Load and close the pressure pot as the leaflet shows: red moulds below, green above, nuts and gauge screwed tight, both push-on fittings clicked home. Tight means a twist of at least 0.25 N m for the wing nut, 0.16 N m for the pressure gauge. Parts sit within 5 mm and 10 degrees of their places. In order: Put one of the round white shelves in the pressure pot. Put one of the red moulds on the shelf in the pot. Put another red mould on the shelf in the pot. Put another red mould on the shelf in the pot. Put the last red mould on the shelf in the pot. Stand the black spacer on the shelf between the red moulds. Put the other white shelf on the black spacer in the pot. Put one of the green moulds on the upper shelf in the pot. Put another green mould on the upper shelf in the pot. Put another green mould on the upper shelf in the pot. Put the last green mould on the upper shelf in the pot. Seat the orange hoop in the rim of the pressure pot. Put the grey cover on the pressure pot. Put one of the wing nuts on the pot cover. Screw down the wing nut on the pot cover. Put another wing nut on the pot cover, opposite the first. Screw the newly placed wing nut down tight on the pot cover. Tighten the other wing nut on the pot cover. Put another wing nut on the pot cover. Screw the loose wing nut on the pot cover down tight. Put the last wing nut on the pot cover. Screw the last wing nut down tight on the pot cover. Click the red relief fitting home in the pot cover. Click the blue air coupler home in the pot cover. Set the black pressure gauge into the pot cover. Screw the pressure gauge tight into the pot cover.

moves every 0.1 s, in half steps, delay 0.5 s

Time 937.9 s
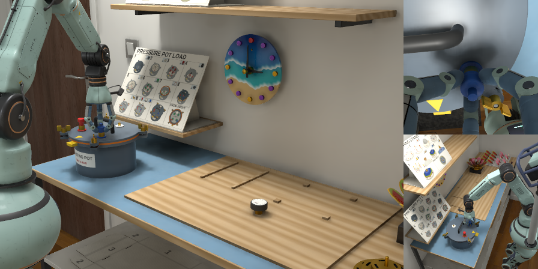C517 R411625662501600497520497402021t500482645i517510647m484509647e391506600

Ri503502501
hold
hold
Rm501500500
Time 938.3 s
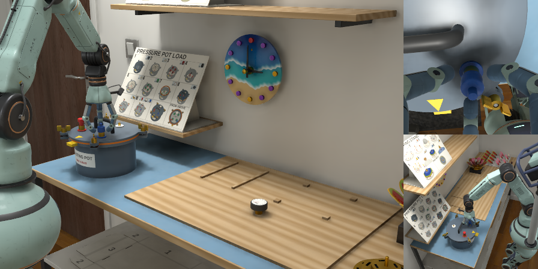C517 R411625662501600497520497402051t500466646i529517646m471517646e391506600

R500490500
R500470500
R511454491500496500500
R535446476500488500500
R560458464500482500500
R578486451498476501500
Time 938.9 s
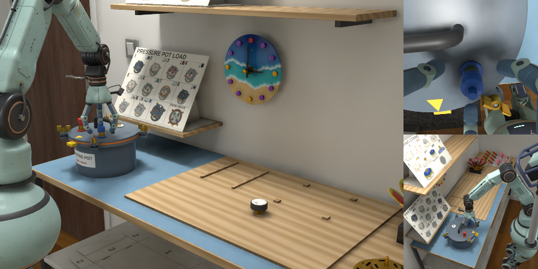C517 R411625662501600497520497402065t500460646i535520647m465520647e391506600

R588508443498472501500
R589516445500470500500
R590520444500468500500
R588524443500466500500
